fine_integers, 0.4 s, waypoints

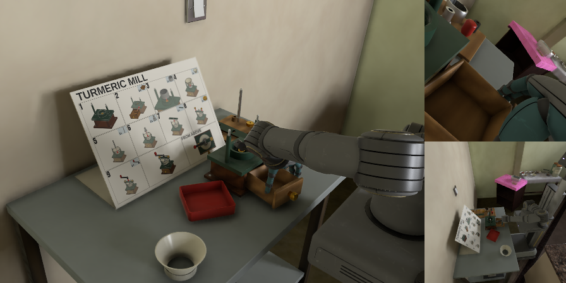R 349 16 56, 5 -9 -100, -17 -98 8, 81, tips 12 -10 103, 18 91 103, 4 90 105. Base. Camera -28 766 640, 55 -67 -50, -76 -65 5
34886,1598,5594,30461,-2606,822,8060,1231,-1021,10296,1800,9095,10324,383,9001,10532,0,0,0

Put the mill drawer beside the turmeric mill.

37328,1067,5594,30610,-790,841,7346,1054,1392,10507,1700,5796,10723,435,7184,10617,8,12,4
